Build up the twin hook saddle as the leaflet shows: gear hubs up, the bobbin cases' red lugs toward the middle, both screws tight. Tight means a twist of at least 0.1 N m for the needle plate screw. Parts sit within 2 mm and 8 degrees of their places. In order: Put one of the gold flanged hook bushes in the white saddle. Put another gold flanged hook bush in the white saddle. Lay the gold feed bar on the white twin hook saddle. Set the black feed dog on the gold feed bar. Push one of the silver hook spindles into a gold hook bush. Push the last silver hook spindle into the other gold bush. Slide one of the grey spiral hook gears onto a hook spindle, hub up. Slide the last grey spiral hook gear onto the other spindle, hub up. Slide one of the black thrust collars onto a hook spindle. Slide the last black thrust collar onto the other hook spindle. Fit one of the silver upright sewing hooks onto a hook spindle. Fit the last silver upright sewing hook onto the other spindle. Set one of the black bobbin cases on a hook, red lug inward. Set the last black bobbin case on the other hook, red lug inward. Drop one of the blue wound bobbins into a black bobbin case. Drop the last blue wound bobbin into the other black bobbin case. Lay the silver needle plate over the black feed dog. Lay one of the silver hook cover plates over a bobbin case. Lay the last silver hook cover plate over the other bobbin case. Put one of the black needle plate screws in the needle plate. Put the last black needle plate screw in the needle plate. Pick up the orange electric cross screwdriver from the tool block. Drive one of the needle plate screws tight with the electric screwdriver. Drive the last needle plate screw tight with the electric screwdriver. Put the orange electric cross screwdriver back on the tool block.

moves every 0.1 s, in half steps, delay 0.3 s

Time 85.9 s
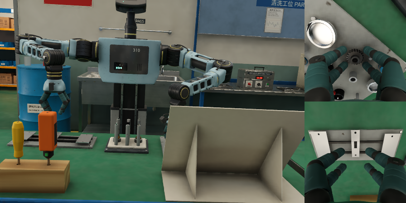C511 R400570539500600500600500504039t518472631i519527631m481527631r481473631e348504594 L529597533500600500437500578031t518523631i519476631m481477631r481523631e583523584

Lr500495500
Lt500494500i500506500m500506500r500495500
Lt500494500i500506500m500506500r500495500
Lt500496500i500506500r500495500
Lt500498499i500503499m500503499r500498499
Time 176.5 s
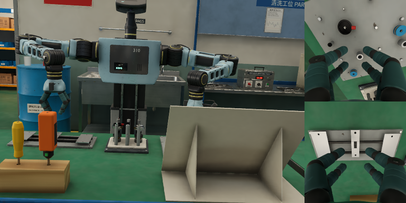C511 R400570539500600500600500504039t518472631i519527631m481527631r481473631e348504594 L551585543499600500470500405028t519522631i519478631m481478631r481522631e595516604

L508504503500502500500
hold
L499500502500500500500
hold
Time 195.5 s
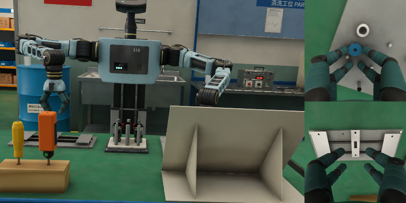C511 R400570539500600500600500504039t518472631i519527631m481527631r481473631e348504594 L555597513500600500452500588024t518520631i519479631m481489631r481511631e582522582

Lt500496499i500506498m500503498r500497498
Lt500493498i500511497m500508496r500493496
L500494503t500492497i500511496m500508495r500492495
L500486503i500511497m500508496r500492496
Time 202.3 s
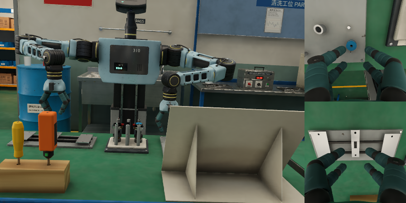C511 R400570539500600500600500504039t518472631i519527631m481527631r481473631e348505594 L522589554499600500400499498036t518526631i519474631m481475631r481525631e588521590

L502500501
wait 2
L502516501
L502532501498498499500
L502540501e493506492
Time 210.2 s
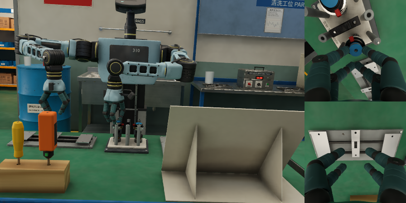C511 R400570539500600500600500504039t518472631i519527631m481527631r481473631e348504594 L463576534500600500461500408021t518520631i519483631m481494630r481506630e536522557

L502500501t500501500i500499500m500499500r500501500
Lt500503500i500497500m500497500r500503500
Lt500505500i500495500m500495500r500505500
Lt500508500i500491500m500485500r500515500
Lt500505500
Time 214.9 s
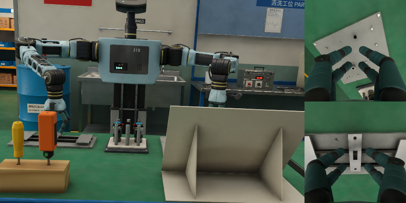C511 R401590539500600500600500504039t518472631i519527631m481527631r481473631e349509590 L568570528500600500464500407013t518515632i519485631m481485631r481515631e594514600

R499536502
R500524503
hold
hold
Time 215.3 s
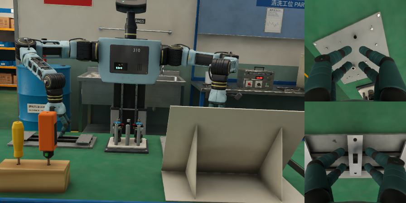C511 R401595539500600500600500504039t518472631i519527631m481527631r481473631e350509589 L568570528500600500464500407013t518515632i519485631m481485631r481515631e594514600

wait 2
Rt500504500i500496500m500496500r500504500
hold
Rt500504500i500496500m500496500
Rt500504500i500496500m500496500r500504500
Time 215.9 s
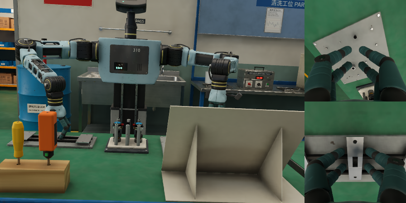C511 R401597539500600500600500505039t518472631i519527631m481527631r481473631e350510588 L568570528500600500464500407013t518515632i519485631m481485631r481515631e594514600

Rt500504500i500496500m500496500r500504500
Rt500504500i500496500m500496500
Rt500500501i500499500m500499500r500501500
Rt500503499i500494498m500494498r500506498
Rt500507497i500488496m500488496r500512496
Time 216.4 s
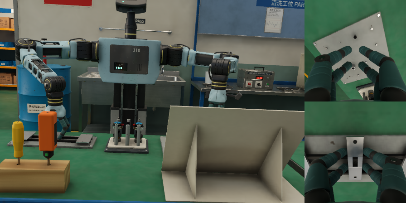C511 R401597539500600500600500505027t518478631i519522631m481522631r481478631e350510588 L568570528500600500464500407013t518515632i519485631m481485631r481515631e594514600

Rt500510496i500485495m500485495r500515495
R499494502r500514496
R499486502t500508498
R499474502
R499462502
R500462503
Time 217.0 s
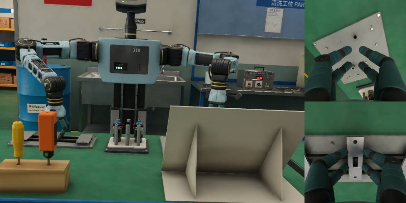C511 R401597539500600500600500505025t519480630i519521631m481521631r481479630e350510588 L568570528500600500464500407013t518515632i519485631m481485631r481515631e594514600

R502472501
hold
hold
R499498502
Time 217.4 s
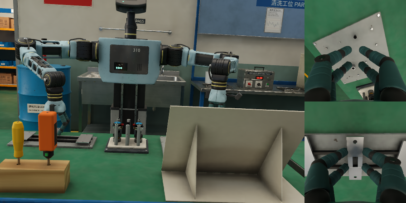C511 R401591539500600500600500505025t518479630i519521630m481521630r481479631e349509590 L568570528500600500464500407013t518515632i519485631m481485631r481515631e594514600

hold
R503498502
R522488502e509490482 Le500498497
R547476499
R581458495
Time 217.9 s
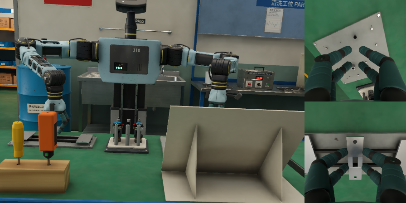C511 R401590539500600500600500505025t518479630i519521630m481521630r481479631e349509590 L568570528500600500464500407013t518515632i519485631m481485631r481515631e594514600

R609444494
R630434493
R640428493e577462408
R646426493
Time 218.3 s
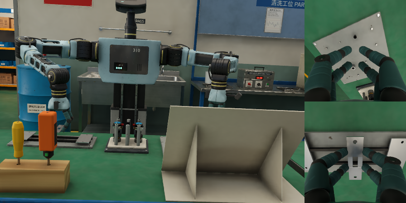C511 R407587539500600500600500504025t518479630i519521630m481520630r481479631e352507586 L568570528500600500464500407013t518515632i519485631m481485631r481515631e594513600

R649426492
R653438493
R657454494e626474424
R660472494
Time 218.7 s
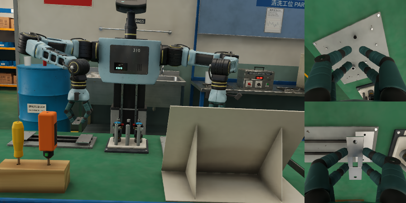C511 R432575537499600500600501505025t518479630i519521630m481520630r481479631e367500567 L568570528500600500464500407013t518515632i519485631m481485631r481515631e594513600

R660484491
R647494494
R626504495
R584522497
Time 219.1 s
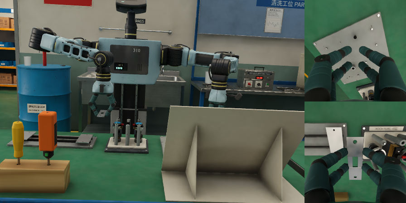C511 R454568536499600500600501504025t518479630i519521630m481520630r481479631e383497558 L568570528500600500464500407013t518515632i519485631m481485631r481515631e594513600

R544538499e549522490
R514536498e521512496
R500522500e506504499
Re503502500
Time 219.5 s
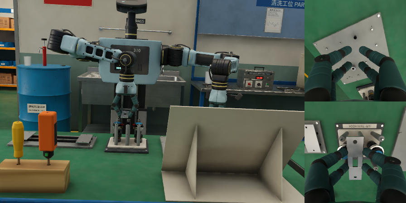C511 R478569534499600501600501505025t518479630i519521630m481520630r481479631e405500552 L568570528500600500464500407013t518515632i519485631m481485631r481515631e594513600

hold
hold
hold
hold
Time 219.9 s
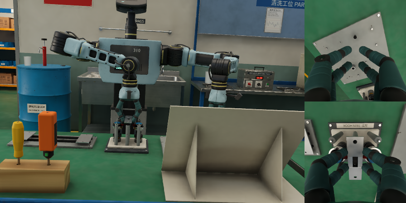C511 R479573534500600500600500505025t518479630i519521630m481520630r481479631e406500552 L568570528500600500464500407013t518515632i519485631m481485631r481515631e594513600

hold
R496498502
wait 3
R499504502
R499508502
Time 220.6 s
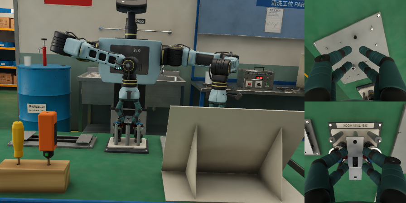C511 R479573534500600500600500505025t518479630i519521630m481520630r481479631e406500552 L568570528500600500464500407013t518515632i519485631m481485631r481515631e594513600

R499512502
R498512503
hold
hold
hold
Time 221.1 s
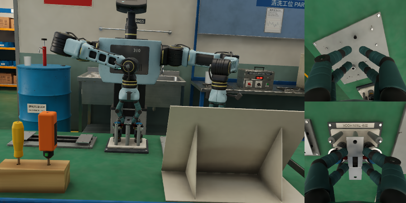C511 R479574534500600500600500505025t518479630i519521630m481520630r481479631e406501551 L568570528500600500464500407013t518515632i519485631m481485631r481515631e594513600

hold
Rt500504499i500493498m500493498r500507498
Rt500501500i500499500m500501500r500499500
Rt500498500i500502500m500502500r500498500
Rt500497500i500503500m500503500r500497500
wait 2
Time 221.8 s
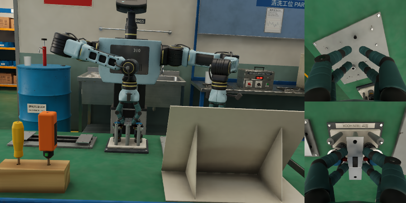C511 R479575534500600500600500505026t518479631i519521631m481521631r481479631e406502551 L568570528500600500464500407013t518515632i519485631m481485631r481515631e594513600

Rt500499500i500501500m500501500r500499500
Rt500499500i500501500m500501500r500499500
Rt500499500i500501500m500501500r500499500
hold
Ri500501500m500501500
Rt500499500
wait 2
R497474500t500488500i500513500m500513500r500487500
R493452502500496500500t500476500i500524500m500524500r500475500
R472442503500476500500t500466500i500535500m500535500r500465500
R445452505500450500500t500472500i500530500m500530500r500470500
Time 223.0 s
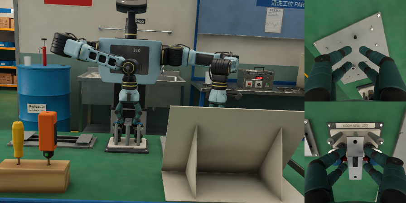C511 R479575534500600500600500505035t518474631i519525631m481525631r481475631e406501551 L568570528500600500464500407013t518515632i519485631m481485631r481515631e594513600

R419470505500424500500t500483499
R404486506500408500500e411494522
R397494505500402500500t500498500e413498526
R395498507500400503500e411500532
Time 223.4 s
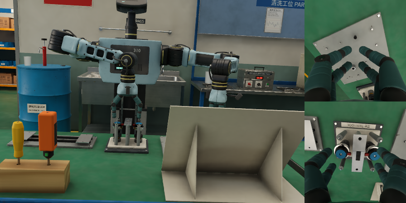C511 R474567534500600500598500521103t518439631i519559632m481559632r481441632e398498553 L568570528500600500464500407013t518515632i519485631m481485631r481515631e594513600

R395500507500398503500e416506536
R397504508500398503500e414510541
R397524508502400501500e420518544
R403550507502406501500e428526543
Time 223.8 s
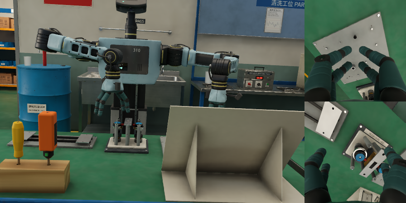C511 R459566535501600500577500564112t518436631i519564631m481564631r481436631e386498556 L568570528500600500464500407013t518515632i519485631m481485631r481515631e594513600

R417588506502422501500
R435612505499438502500
R452612506499456502500
R466594504499468502500
